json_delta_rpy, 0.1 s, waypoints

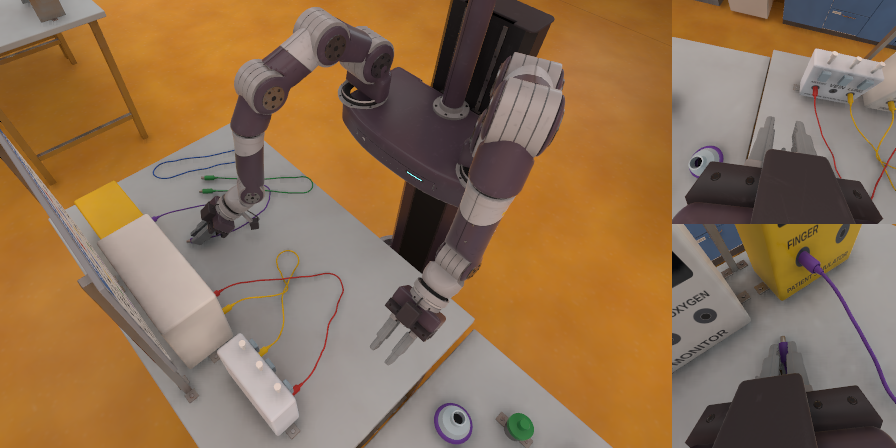R 561 -293 18, 66 -33 -67, -45 -89 0, 13. L 474 291 184, 74 0 -68, 0 -100 0, 28. Base. Camera 745 423 966, -42 -42 -80, -73 68 2

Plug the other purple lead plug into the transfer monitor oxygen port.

{"right": {"position": {"x": -0.1, "y": 0.3, "z": 5.1}, "rotation": {"roll": 0.0, "pitch": 0.1, "yaw": 0.0}, "grip": 0.00}, "left": {"position": {"x": 0.0, "y": -0.6, "z": 0.2}, "rotation": {"roll": 0.3, "pitch": -0.1, "yaw": 0.4}}, "base": {"forward": -0.2, "left": 0.0, "turn_left": 0.0}}
